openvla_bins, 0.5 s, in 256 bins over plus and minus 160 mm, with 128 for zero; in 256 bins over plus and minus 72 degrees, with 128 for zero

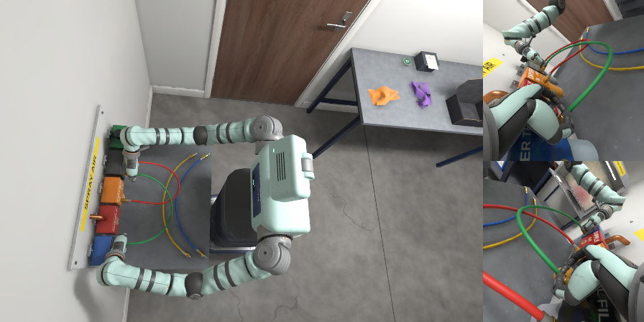R -462 61 1228, -32 36 88, 1 93 -38, 1, tips 16 28 91, 16 46 93, 6 38 53. L -469 325 1135, -32 27 91, -1 96 -29, 1, tips 16 -28 91, 16 -46 92, 6 -38 53. Base. Camera 1391, 19 -33 -93

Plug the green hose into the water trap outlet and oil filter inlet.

120 127 126 128 128 128 0 128 128 128 128 128 128 128 128 127 130 128 128 128 128 128 0 128 128 128 128 129 128 128 128 128 128 128 128
